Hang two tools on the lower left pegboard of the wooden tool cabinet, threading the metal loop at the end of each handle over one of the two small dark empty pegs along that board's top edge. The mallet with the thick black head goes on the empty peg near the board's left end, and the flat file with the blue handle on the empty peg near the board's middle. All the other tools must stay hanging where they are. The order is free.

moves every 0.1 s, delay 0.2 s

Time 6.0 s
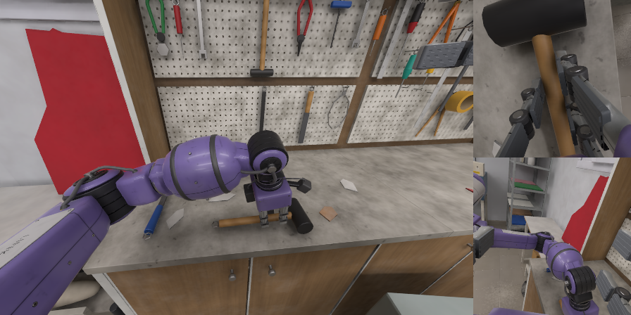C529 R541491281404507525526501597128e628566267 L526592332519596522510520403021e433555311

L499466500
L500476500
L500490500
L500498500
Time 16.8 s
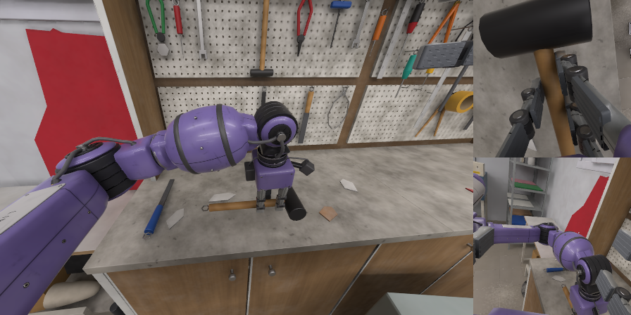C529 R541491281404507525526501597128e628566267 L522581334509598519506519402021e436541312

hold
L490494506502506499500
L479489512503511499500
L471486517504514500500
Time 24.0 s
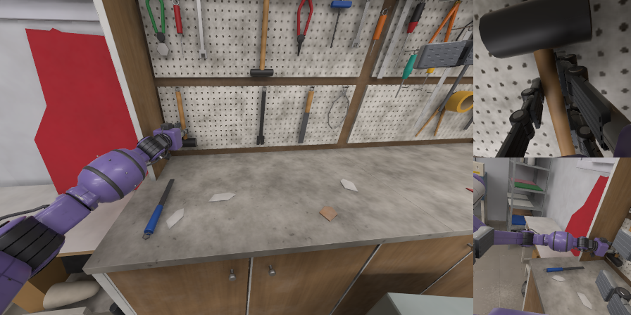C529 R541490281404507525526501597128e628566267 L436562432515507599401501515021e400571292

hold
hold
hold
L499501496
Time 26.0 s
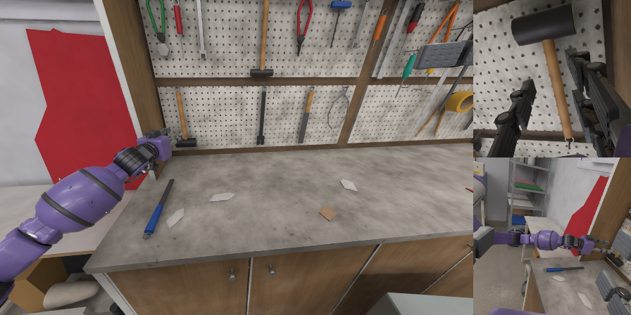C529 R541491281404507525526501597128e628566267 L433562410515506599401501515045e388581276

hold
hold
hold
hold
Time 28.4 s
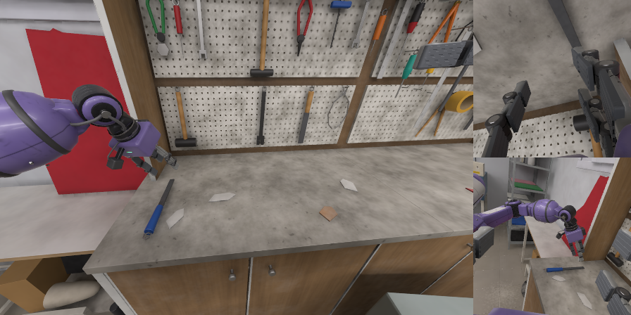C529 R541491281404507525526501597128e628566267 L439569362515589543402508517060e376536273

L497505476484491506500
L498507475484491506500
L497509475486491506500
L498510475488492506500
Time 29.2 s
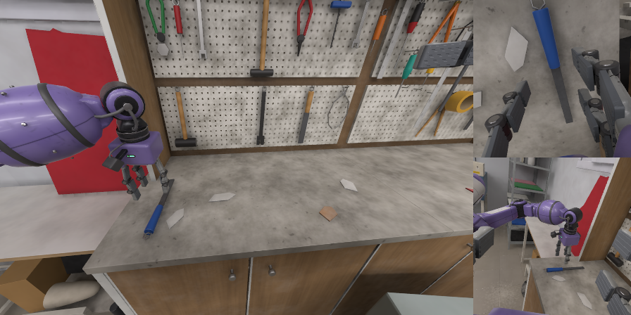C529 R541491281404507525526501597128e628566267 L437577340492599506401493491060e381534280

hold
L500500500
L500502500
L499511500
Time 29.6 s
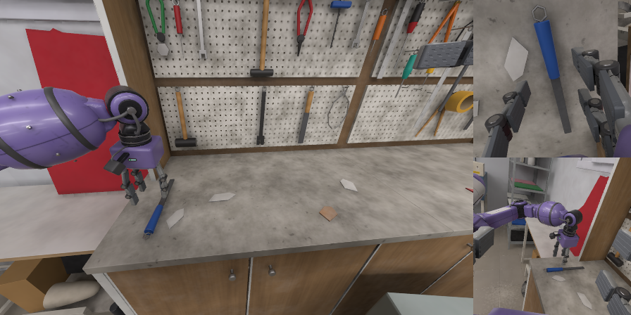C529 R541491281404507525526501597128e628566267 L437578340492600506401492491060e381534280

L498522500500500500478
L496530501
L496532501500501500500
L497530501
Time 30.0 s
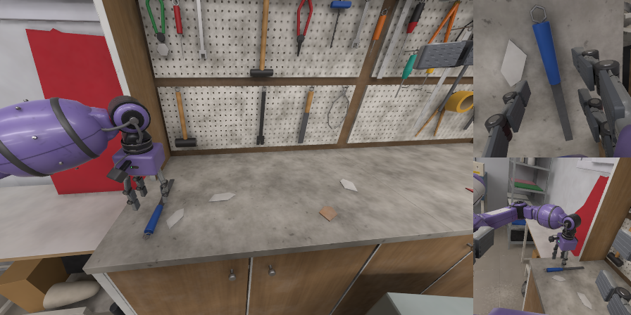C529 R541491281404507525526501597128e628566267 L436586340492600505401492491060e380538279

L498525501
L498519501
L499513500
L500506501
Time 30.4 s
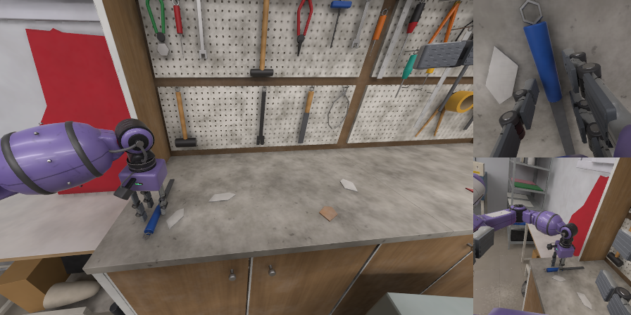C529 R541491281404507525526501597128e628566267 L435597340492600505401492492038e379543278

L500502500
hold
hold
L500501500500500500490
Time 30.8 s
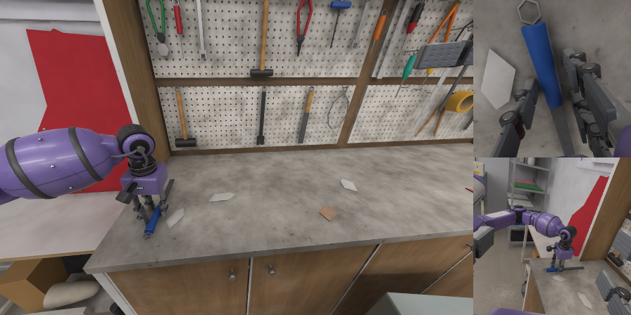C529 R541491281404507525526501597128e628566268 L435599340492600506401493492038e379543278

hold
hold
hold
hold
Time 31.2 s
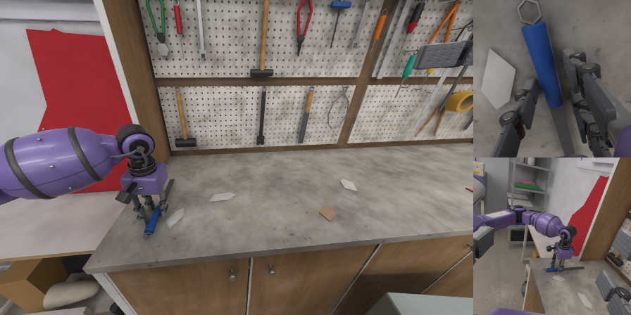C529 R541491281404507525526501597128e628566267 L435599340493600506401493492028e379543278

hold
L499500500500500501472
hold
hold
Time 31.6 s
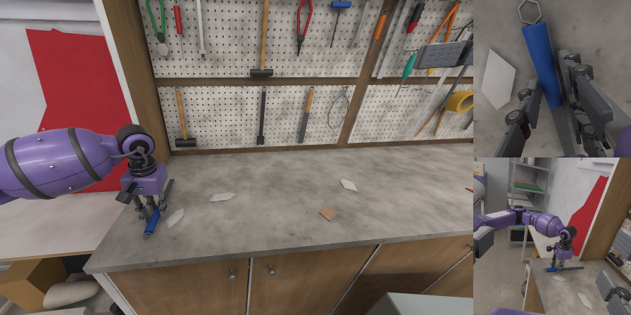C529 R541491281404507525526501597128e628566267 L435599340492600506401492492022e379543278

hold
L500496500
L500488500
L500479501
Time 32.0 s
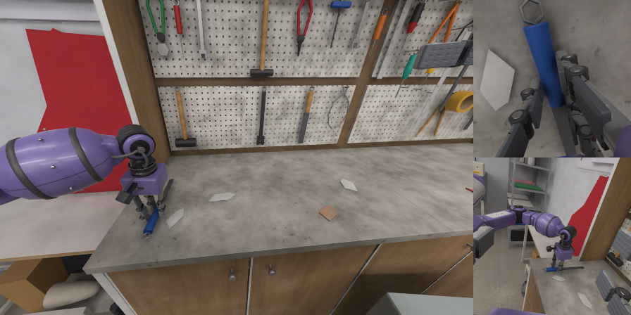C529 R541491281404507525526501597128e628566267 L435598340492599505401492492022e379543278

L500472500
L500469500
L500469500
L500476500
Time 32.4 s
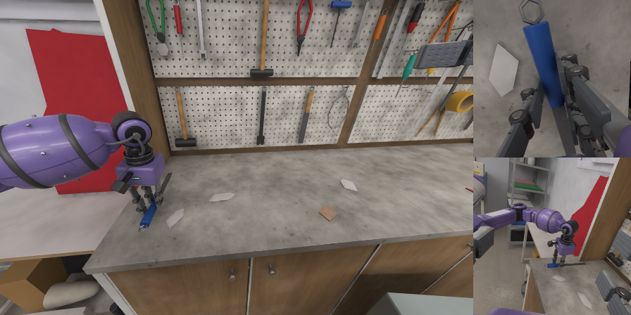C529 R541490281404507525525501597128e628566267 L435586340492599506401492492022e380539279

L500489500
hold
hold
hold
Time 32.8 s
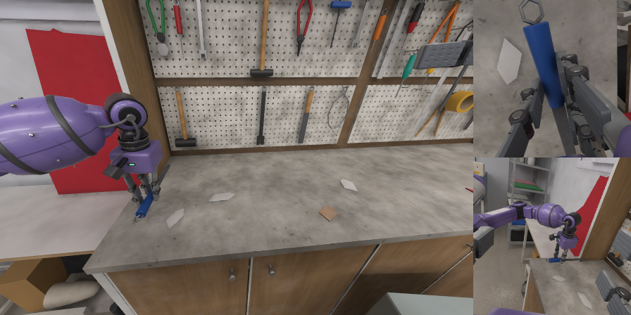C529 R541491281404507525526501597128e628566267 L435581340492599506401492492022e380536279

L502498502501498495500
L504496504502495490500
L504495505502493487500e491499488
L505495505502493485500e490499486
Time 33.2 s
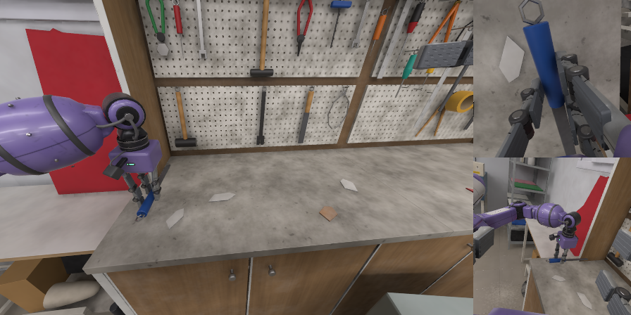C529 R541491281404507525526501597128e628566267 L435581341499600507401499489022e379537278

L506495506502493484500
L506495507502492484500
L506494508503492484500
L507493508503492483500
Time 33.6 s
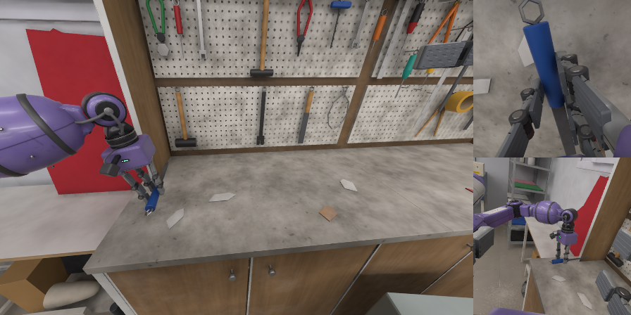C529 R541491281404507525526501597128e628566267 L438578344524597511406526477022e375537272

L507493508502492483500
L507493509502492484500
L508494510502492484500
L508494510501492484500
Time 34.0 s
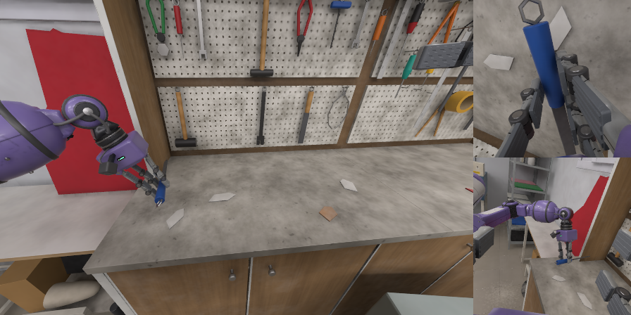C529 R541491281404507525525501597128e628566267 L441576348543589517417546468022e372540267

L508493510501492484500
L509492510502492484500
L509492511501492483500
L509492512501492483500
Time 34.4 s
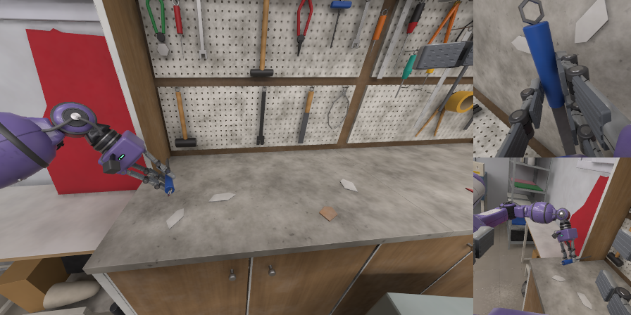C529 R541491281404507525526501597128e628566267 L445573352560576525435565460022e370544264

L510493512501492484500e497509493
L511492512501491484500
L511491513500492484500
L511492513500492483500
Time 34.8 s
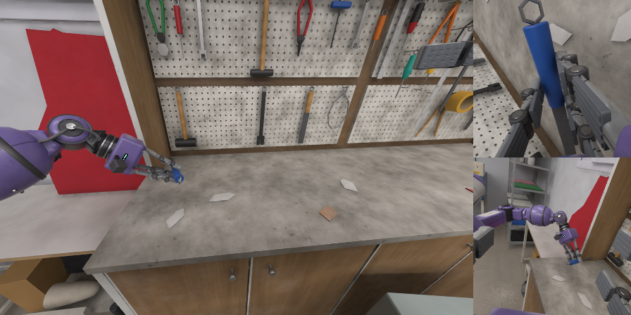C529 R541491281404507525526501597128e628566267 L449570358573559534459579454022e369548261

L512492515500492483500
L512491515500492484500
L513490516500492484500
L513490516500492484500
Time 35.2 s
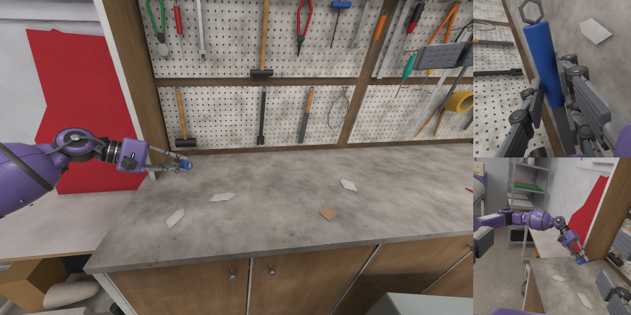C529 R541491281404507525526501597128e628566267 L455566364581540543485585450022e370556262

L514491517499491484500
L514491518499491483500
L515490518498492483500
L515489519498492484500
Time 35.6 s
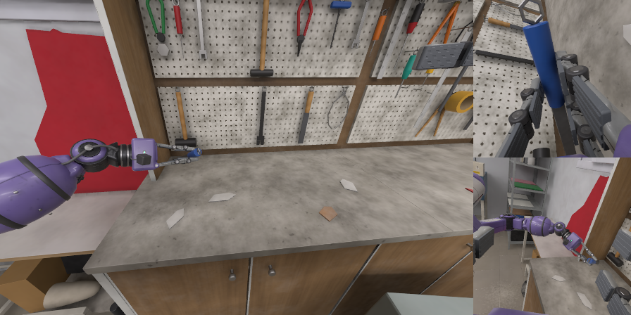C529 R541491281404507525526501597128e628566267 L461562372582520553513585448022e373564264

L516489520498491485500
L517489520497491485500
L518489521497491484500
L518489522497491485500
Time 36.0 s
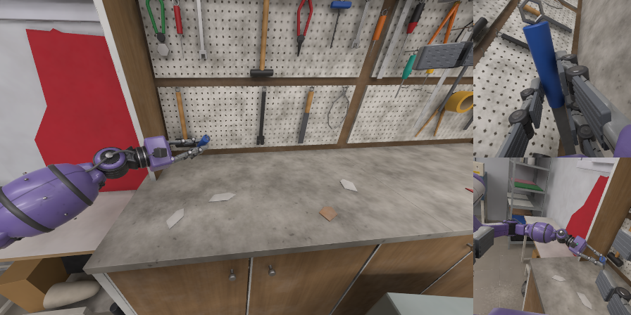C529 R541491281404507525526501597128e628566267 L468557380578503563539576448022e377569270

L519489523496490485500
L519488524495490486500
L520489524495490486500e513468527
L519488524494490487500e517471528
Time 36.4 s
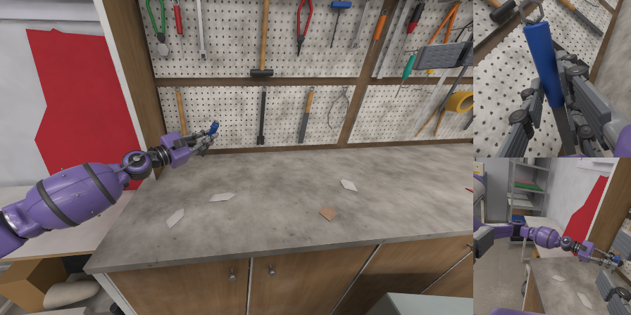C529 R541491281404507525526501597128e628566267 L476553391567490574563561451022e383564279

L519489525493489487500e521474528
L519488526493488488500e525475528
L521489526493488489500e530480528
L521489526493488489500e533484527
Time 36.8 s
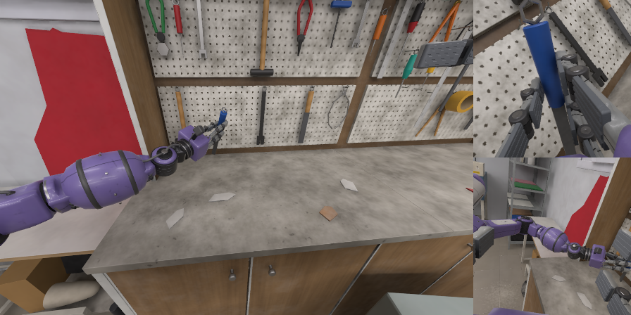C529 R541490281404507525526501597128e628566267 L486547403549486586583539459022e392553291

L521489526492488489500
L520489526491487490500
L520488525492487491500
L521489525492487492500
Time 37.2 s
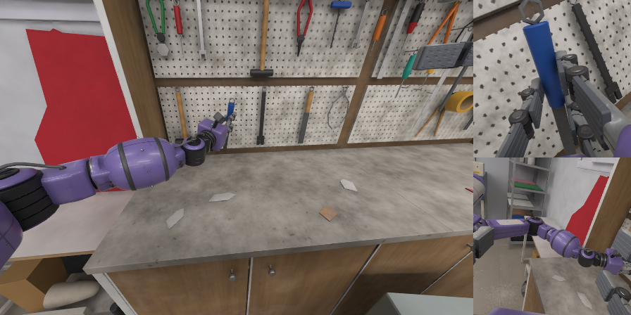C529 R541491281404507525526501597128e628566267 L493543413532489594593522471022e408547302

L521489524491486492500
L519489523491487493500
L517490520493488495500
L513492516494490496500
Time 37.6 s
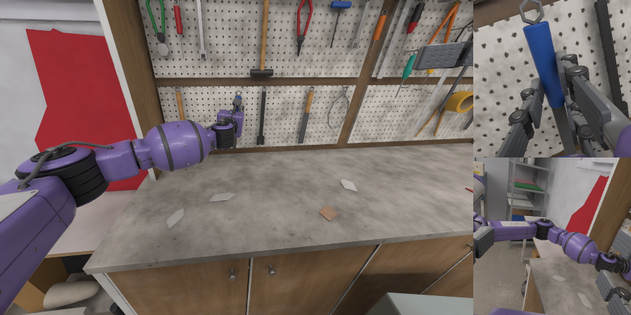C529 R541491281404507525526501597128e628566267 L502539424512500599599508488022e428542311

L508494508
hold
L499498500500500500500
L499499500
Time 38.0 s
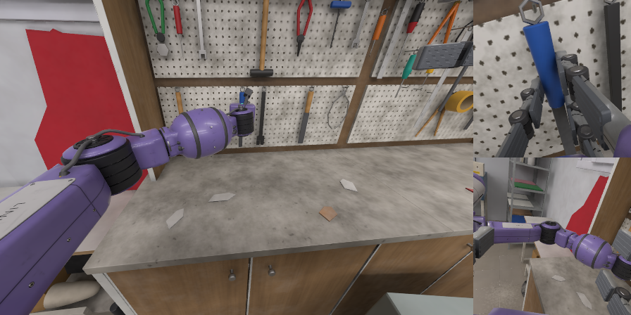C529 R541491281404507525526501597128e628566267 L506537428503505600600504497022e439539313

hold
L501499501
L504498505499497499500
L507496509497494498500
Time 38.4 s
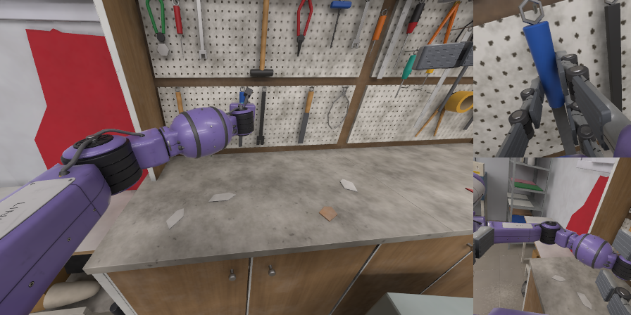C529 R541491281404507525526501597128e628566267 L506537428503505600600504497022e439539313

L507497506
hold
L499500500500500500500
hold
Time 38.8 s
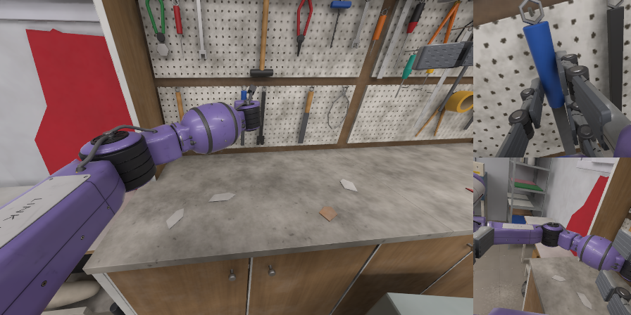C529 R541491281404507525525501597128e627566267 L508536431498508600600502502022e446537314

hold
L499498504
L497497508
L496498510
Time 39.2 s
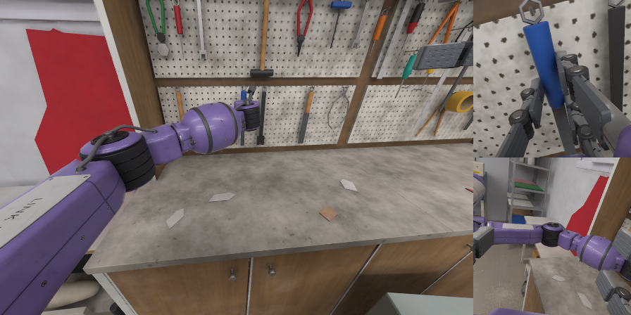C529 R541491281404507525526501597128e628566267 L507536432498508600600502502022e446537314

L497500510
L498500510
L499500510
L499501510
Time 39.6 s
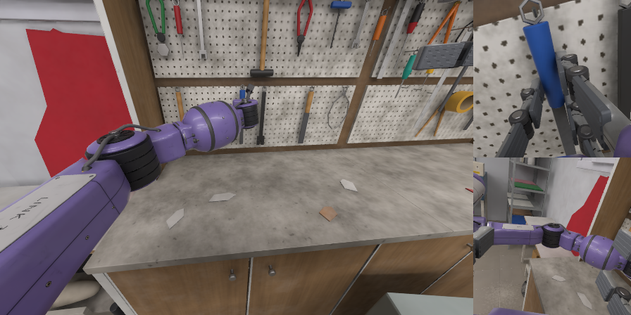C529 R541491281404507525526501597128e628566267 L506536437498508600600502502022e450537314

L499502509
L499504507
L499506505
hold
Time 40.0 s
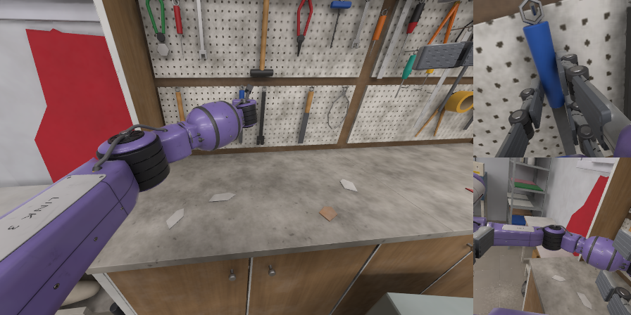C529 R541491281404507525526501597128e628566267 L506537441498508600600502502022e454537314

L500501500
hold
L500500500
L500500500500500500523
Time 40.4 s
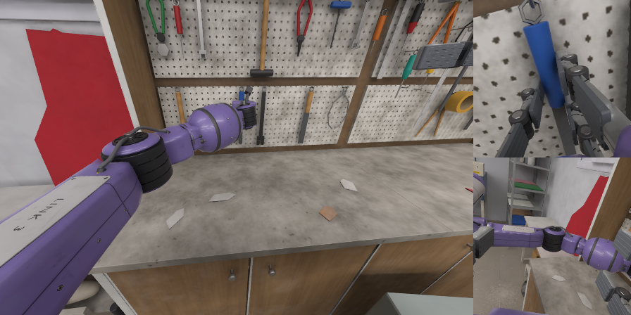C529 R541491281404507525526501597128e628566267 L506538441498508600600502502022e454538314

hold
hold
hold
hold
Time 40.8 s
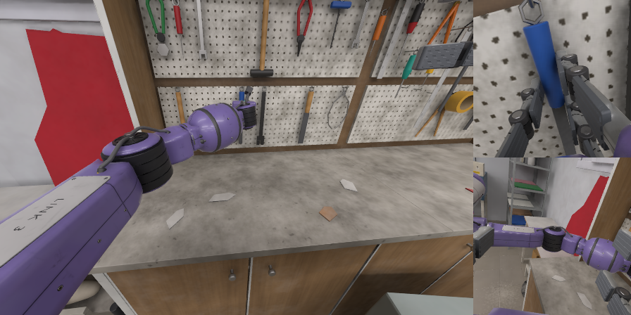C529 R541491281404507525526501597128e628566267 L506538441498508600600502502028e455538314

hold
L500500499
L500500490
L500500479
